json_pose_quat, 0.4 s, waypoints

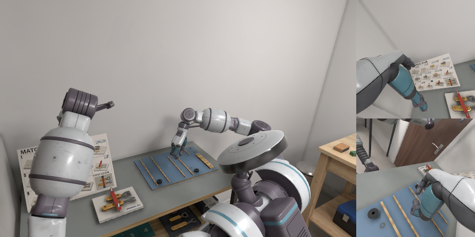R 670 -165 118, 1 4 -100, -23 97 3, 7, tips 24 39 134, 26 78 136, 9 54 93. L 659 397 450, 24 -8 -97, -97 -4 -24, 119, tips 22 14 152, 30 -130 154, 6 -130 154. Base. Camera -164 690 884, 64 -65 -40, -70 -71 3
{"right": {"position": [0.670, -0.165, 0.118], "rotation": [0.006, -0.118, 0.993, 0.018], "gripper": 0.007, "thumb": [0.024, 0.039, 0.134], "index": [0.026, 0.078, 0.136], "middle": [0.009, 0.054, 0.093]}, "left": {"position": [0.659, 0.397, 0.450], "rotation": [0.056, -0.711, 0.692, -0.116], "gripper": 0.119, "thumb": [0.022, 0.014, 0.152], "index": [0.030, -0.130, 0.154], "middle": [0.006, -0.130, 0.154]}, "base": [0.000, 0.000, 0.000]}

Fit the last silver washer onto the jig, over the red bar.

{"right": {"position": [0.658, -0.231, 0.103], "rotation": [-0.002, -0.303, 0.953, 0.014], "gripper": 0.008, "thumb": [0.025, 0.038, 0.134], "middle": [0.008, 0.054, 0.093]}, "left": {"position": [0.659, 0.397, 0.449]}}
